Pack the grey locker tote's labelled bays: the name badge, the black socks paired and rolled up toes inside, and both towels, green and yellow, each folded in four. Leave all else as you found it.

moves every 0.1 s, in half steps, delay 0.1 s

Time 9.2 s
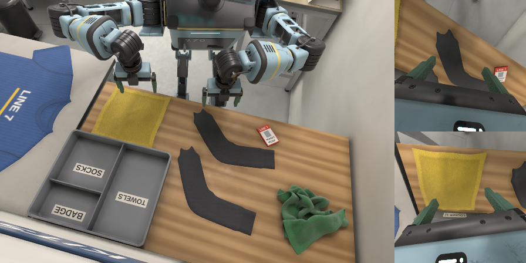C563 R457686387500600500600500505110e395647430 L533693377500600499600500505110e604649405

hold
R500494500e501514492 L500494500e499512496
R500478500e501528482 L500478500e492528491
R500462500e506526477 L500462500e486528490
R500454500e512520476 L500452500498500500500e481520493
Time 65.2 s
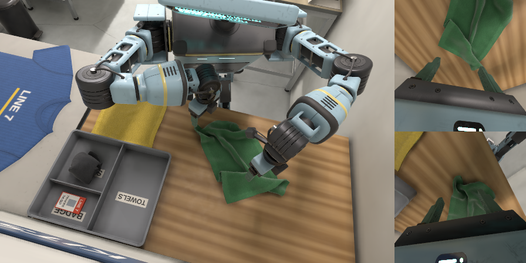C563 R517696366500600500566500575080e441635351 L562679308500600500583500556090e616628362

R498502500500502500464 L498504500500500500460
R496510499500508500500 L491518493500504500460
R493520497500516500500 L481540485500510500460
R489532498500526500500 L469566473500516500463
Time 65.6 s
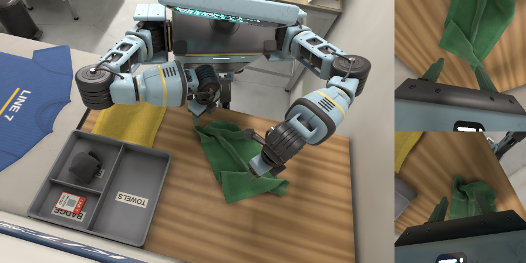C563 R517697366500600500568500574061e441636351 L561681307500600500584500555074e615629362

R486542498500536500500e488514500 L458584464500518500500
R486548498500540500500e490516500 L453594461500520500500
R485550496500540500500e492518499 L454596463498522500500
R486550498500538500500 L458594464498522500500
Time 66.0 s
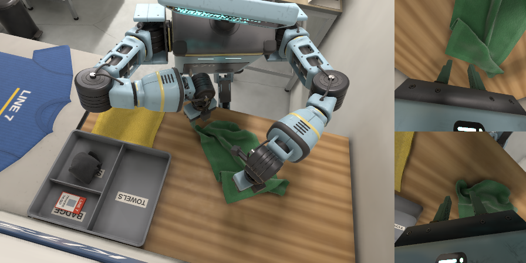C563 R514705365500600500584500555044e439639350 L553698300500600501590500543037e605639356

R488550498500532500500 L462588468498518500500
R490556500500522500500 L474582480498512500500
R496558499500510500500 L488570490498506500500
R500548500 L497552494
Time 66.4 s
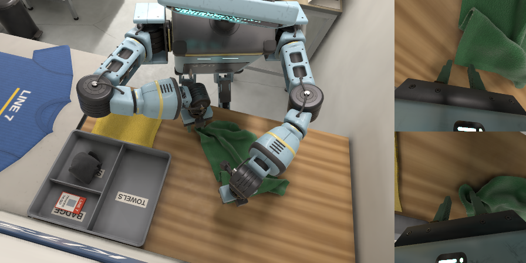C563 R511718365500600500594500533044e437645350 L545719294500600500595500530037e593652353

R500534500500500500500 L498534498
R498518500 L498516500
R498516500
hold
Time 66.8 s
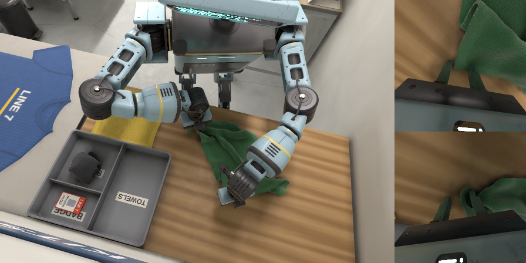C563 R511723365501600499595499532044e437649349 L545724294500600499595500530038e592656353

hold
R498516500501500504460 L498514500500500502462
R498514500501500504460
R496514501501500506460
hold
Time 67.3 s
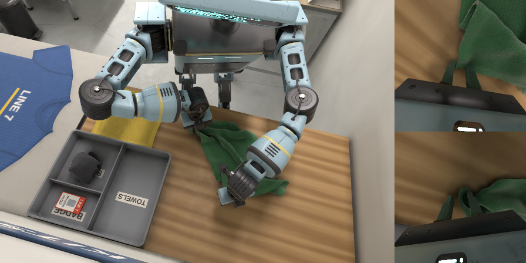C563 R512722365503600499595498532026e437650349 L545724294501600499595499530017e591656353

R491516497
hold
hold
R491514497 L498512500
hold
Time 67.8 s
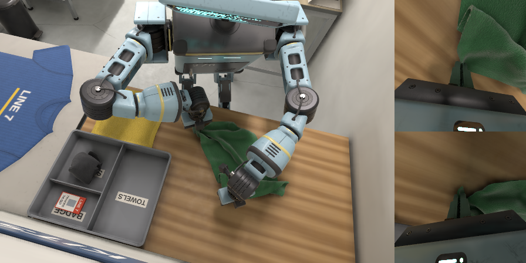C563 R512722365502600499595499533003e437650349 L545724294500600499595500530003e592656353

hold
hold
R493512497 L496510499
R493500493501498504500 L500498498
R492478487499496504500 L506476497498496502500
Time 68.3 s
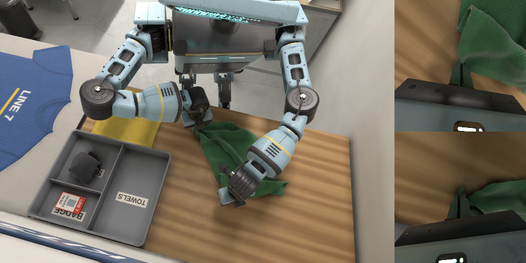C563 R512722365501600499595499532003e437649349 L545724294500600499595500530003e592656353

R491450479496492503500e491460509 L515448494496490503500e525462502
R491422471492486503500e482442517 L525422492492484503500e531446505
R487412456488480504500 L537412488490478504500
R482414438485472506500 L550414482487472506500
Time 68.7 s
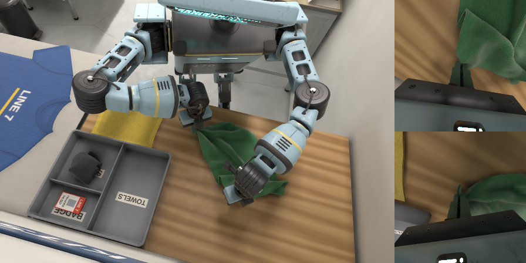C563 R510710359499600495592503540003e435642351 L549711292499600495592503538003e597649354

R478416425483468509500 L559416476483468509500
R475418419482466511500 L565418473482464511500
R475418417480464513500 L567418475482462511500
R474420415480462515500e491462520 L567420475482462513500
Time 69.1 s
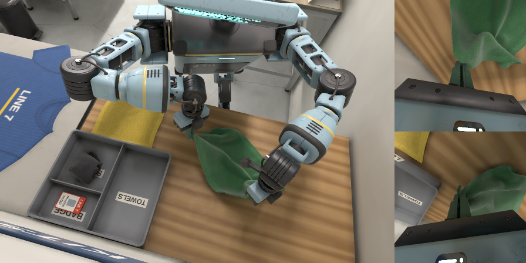C563 R505692343496598482579514560003e430633356 L562693287495598481580515558003e610638357

R474420415480464515500 L567420473482462515500
R474420415480464517500 L569420473482464517500
R474420415481464519500 L567420473482464517500e543468530
R474420413481464519500 L567422473483464519500e539470528
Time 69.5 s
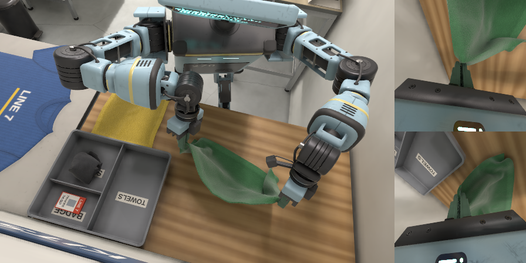C563 R499675325491594467558532575003e428626360 L576676281491594466558533575003e622631363

R474422415481466521500 L569422473483464521500
R474422415481466523500 L569422473483466523500
R478432425485470521500 L559432476485470521500
R483448442488476516500 L545446481488476516500
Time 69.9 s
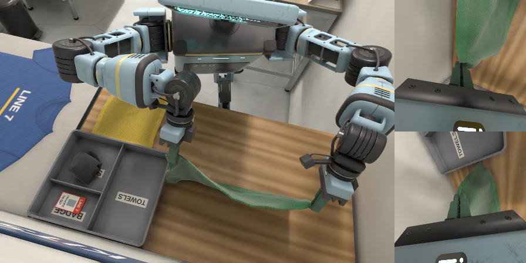C563 R494657306488587453531549582003e429622361 L591659275487587452531549581003e630626369

R488468463492486511500e507486505 L529468489493486509500
R495486485495494507500 L512486496
L502496500498498500500
hold
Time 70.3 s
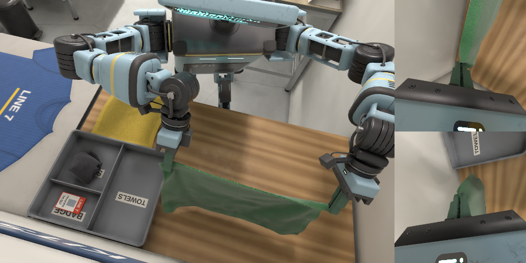C563 R492652300486584447520554581003e431619362 L596653273487584447521554581003e633625371

L500502500
hold
hold
hold
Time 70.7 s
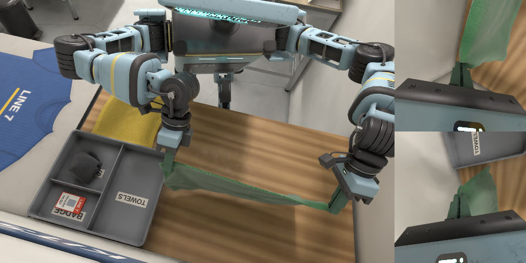C563 R492652300486584447520554581003e431619362 L596653274487584447520555581003e633625371

hold
hold
hold
hold
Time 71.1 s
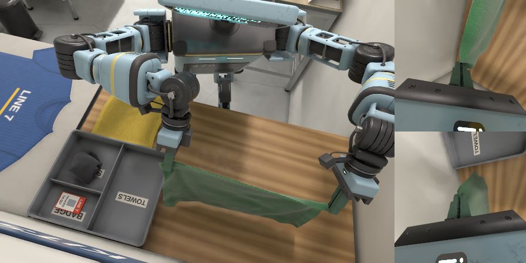C563 R492652300486584447520554581003e431619362 L596653274487584447521555581003e633625371

hold
hold
hold
hold
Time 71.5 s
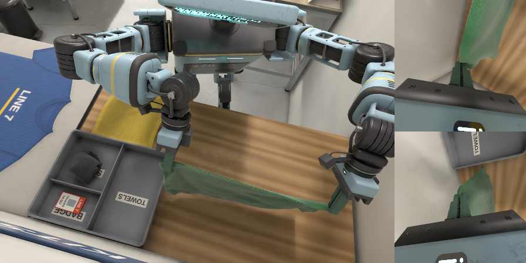C563 R492652300486584447521554581003e431619362 L596653274487584447521555581003e633625371

hold
hold
hold
hold
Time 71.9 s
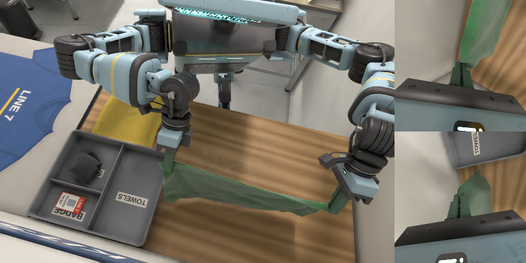C563 R492652300486584447521554581003e431619362 L596653274487584447521555581003e633625371

hold
hold
hold
hold
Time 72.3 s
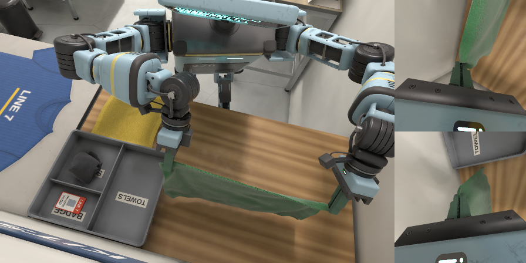C563 R492652300486584447521554581003e431619362 L596653274487584447521555581003e633625371

hold
hold
hold
hold
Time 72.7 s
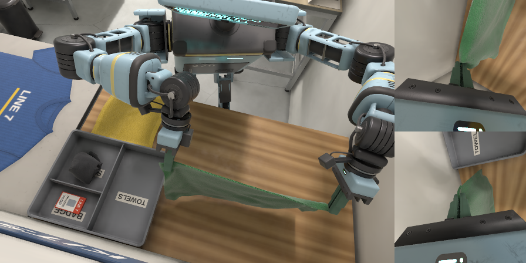C563 R492652300486584447521554581003e431619362 L596653274487584447521555581003e633625371

hold
hold
hold
hold
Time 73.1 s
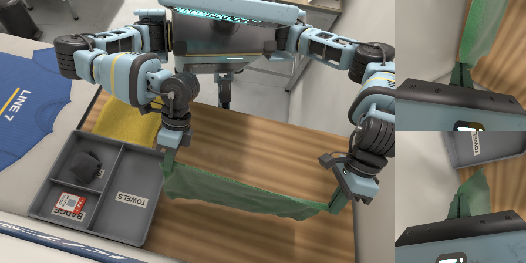C563 R492652300486584447521554581003e431619362 L596653274487584447521555581003e633625371

hold
hold
hold
hold
